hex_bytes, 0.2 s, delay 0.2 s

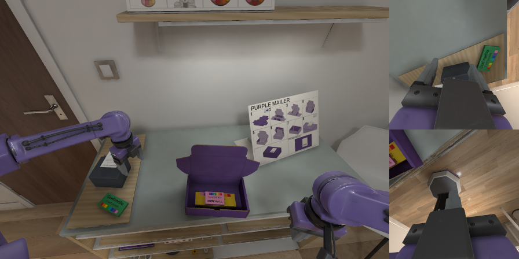R 273 496 140, -1 100 -1, 97 1 -24, 0. L -250 523 393, -1 100 -1, -48 -1 -88, 75. Base. Head 14 41. Camera 1466, 0 65 76, 100 0 0

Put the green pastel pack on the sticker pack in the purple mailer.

800800800800800800FFC7FA7F980580080080032F6557F9875800800
